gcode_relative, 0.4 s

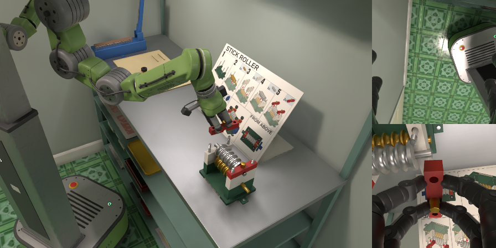R 181 -675 191, 30 -22 -93, 61 79 1, 13, tips 18 -14 145, 18 15 145, -18 12 146, -18 -11 145. L 418 256 161, 0 0 -100, -38 -92 0, 126, tips 18 74 147, 18 -74 147, -18 -74 147, -18 74 147. Base. Camera -535 -936 809, 68 36 -63, 48 -88 2

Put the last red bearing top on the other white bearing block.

T1 G91 G1 X-27.2 Y-1.9 Z0.2 A-0.2 B-0.3 C5.5 S0.0
T2 G91 G1 X-0.5 Y-0.1 Z0.2
